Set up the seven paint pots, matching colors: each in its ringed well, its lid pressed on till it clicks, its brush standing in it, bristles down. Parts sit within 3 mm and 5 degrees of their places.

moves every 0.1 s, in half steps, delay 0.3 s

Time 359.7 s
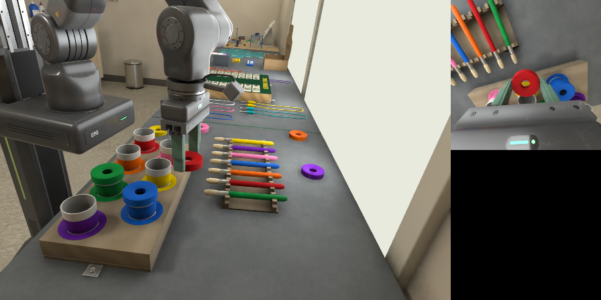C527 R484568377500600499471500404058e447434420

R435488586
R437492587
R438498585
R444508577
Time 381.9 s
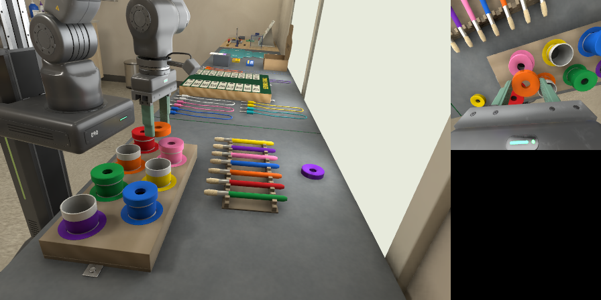C527 R463566399500600501471501404058e434425431

R481522485
R494514495
hold
hold
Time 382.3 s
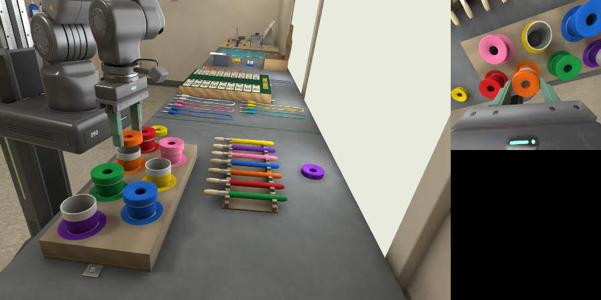C527 R453570392500600501471501404058e434427425

hold
R501500503
hold
R499506502
R499512502
R500516500
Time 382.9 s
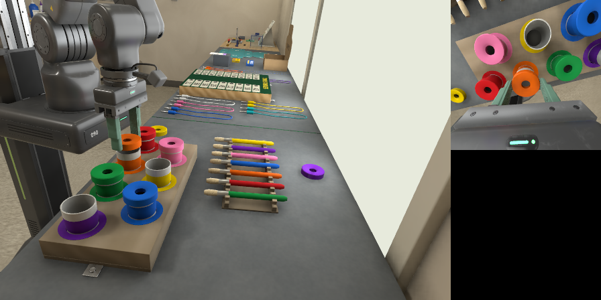C527 R453570392500600500471500404058e435427424

R500516500
R500516500
R499514502
R499514502
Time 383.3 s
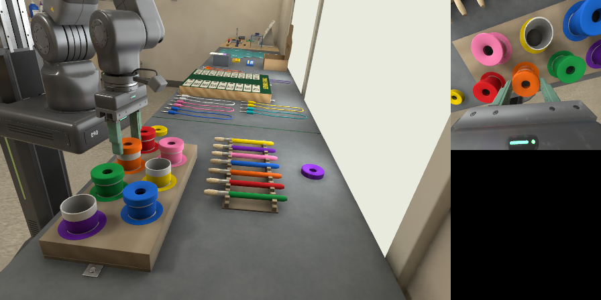C527 R453573391500600500471500404058e438429422

R499516502
R499520502
R500522500
R500522500
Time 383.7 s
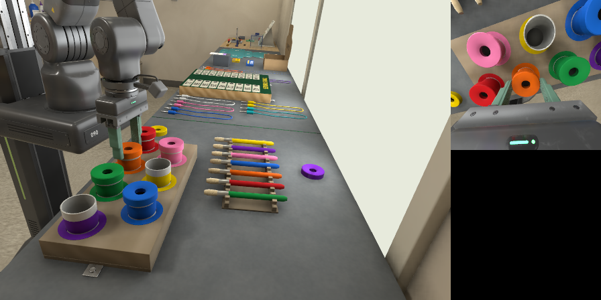C527 R453575392500600500471500404058e440430421

hold
R500510500
R500500500499500502520
R500496500
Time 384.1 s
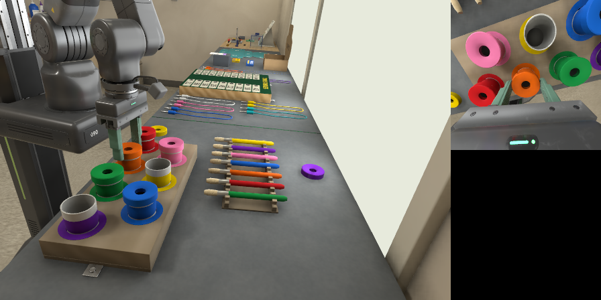C527 R453576392500600500471500404058e440430420

R500496500500500500500
hold
hold
hold
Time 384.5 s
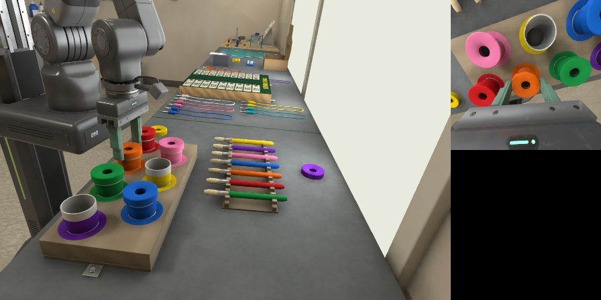C527 R453576392499600500471500404060e440430421

hold
hold
hold
R499500502
R500500504
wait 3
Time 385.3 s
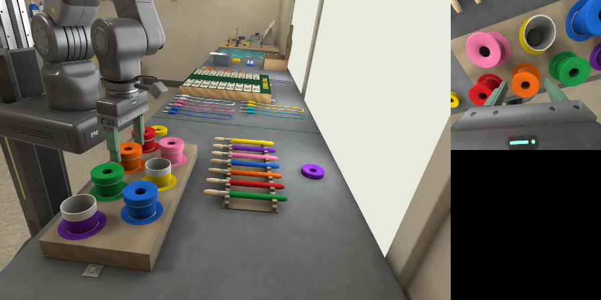C527 R453576392500600500471500404078e440430421

R499488502
R501476503
R508468502
R521470504
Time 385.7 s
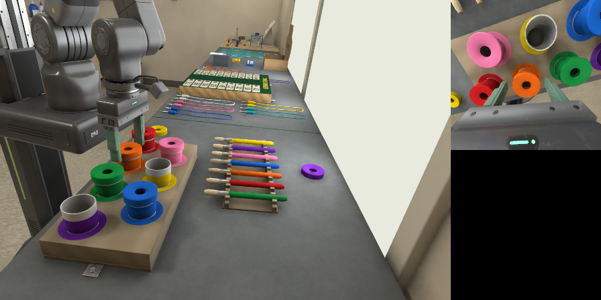C527 R453575392499600500471500404078e439430421

R545480510
R571490515
R590498518
R599502518
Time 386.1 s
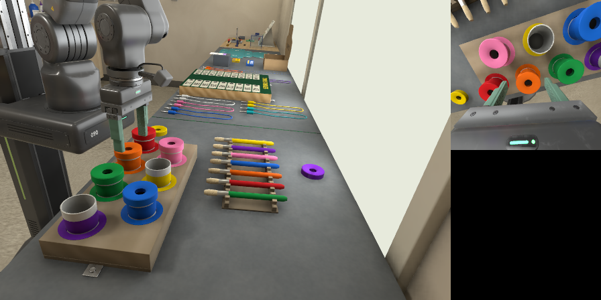C527 R458569393500600500471500404078e436427426

R603504519
R604506520
R603508519
R603508519
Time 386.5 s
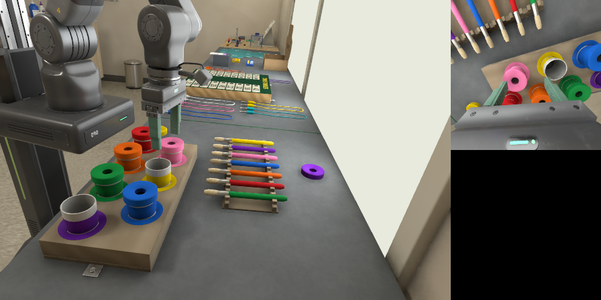C527 R479569397499600500471500404078e446431429

R603508519
R603508519
R601508519
R602506517
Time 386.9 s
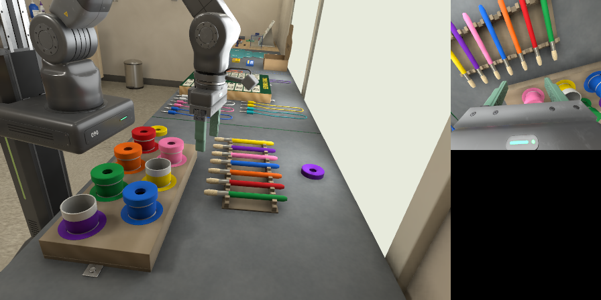C527 R502571401499600500471500404078e458437432

R603506518
R603508519
R601508519
R601508519
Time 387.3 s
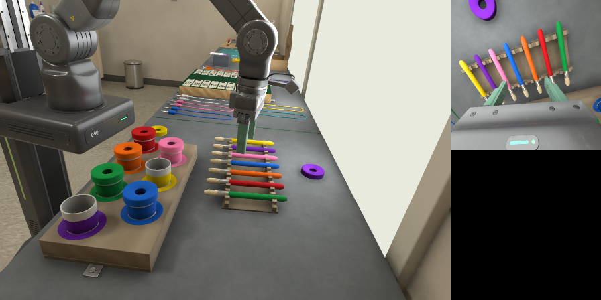C527 R525573405499600500471500404078e470446434

R601508519
R601512519
R593514517
R579518514
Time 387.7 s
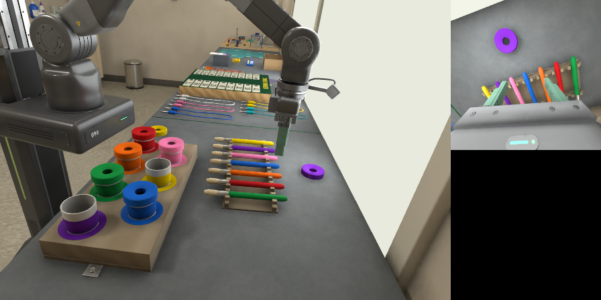C527 R547575409499600500471500404078e481458436

R554516510
R529516506
R510508503
hold
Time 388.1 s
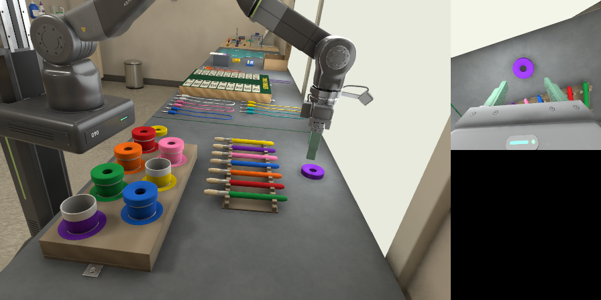C527 R564579412499600500471500404078e490471438

hold
hold
hold
hold
R496498498
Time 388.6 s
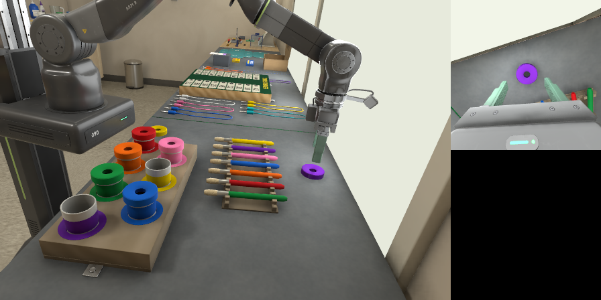C527 R566580413499600500471500404078e491473438

R497498496
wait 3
R497506501
R497518501
R498534499
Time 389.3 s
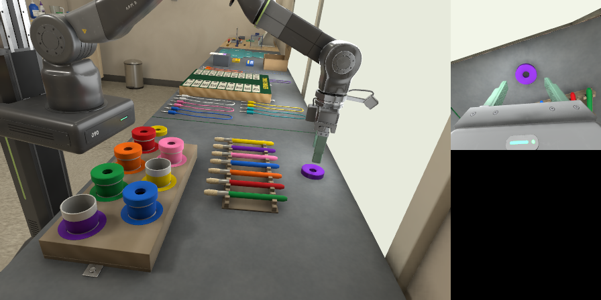C527 R566580412500600500471500404078e491472438

R498544499
R498544499
R498536499
R498524499
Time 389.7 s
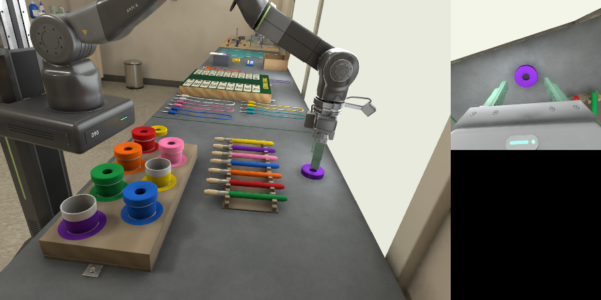C527 R566587412499600500471500404078e493476438

R498516499
R500506500499500497500
hold
R497498501
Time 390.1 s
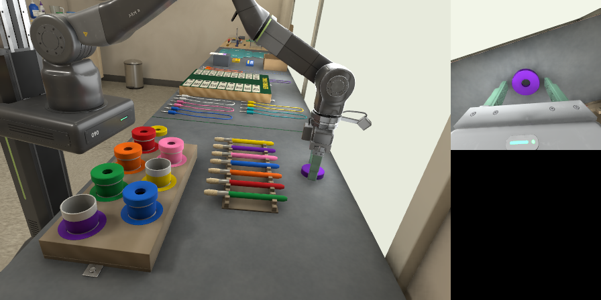C527 R566594412499600500471500404078e495480437

R497498501500500500465
hold
R498498499
R498500499
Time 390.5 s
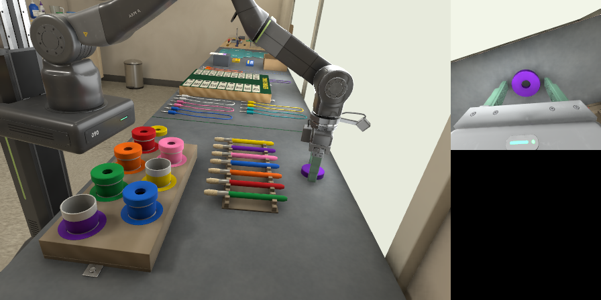C527 R566594412500600500471500404078e495480438

hold
hold
hold
hold
R497486501
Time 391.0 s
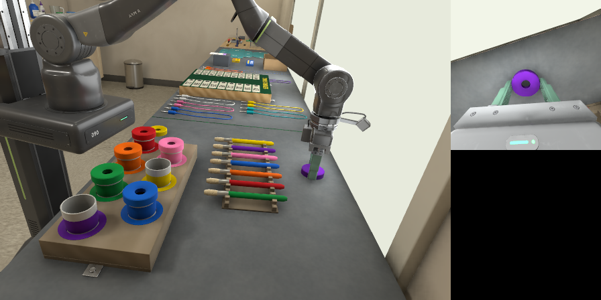C527 R566594412500600500471500404058e495480438

R495472497
R477458488
R457454475
R432454462
R415462451
R406470447
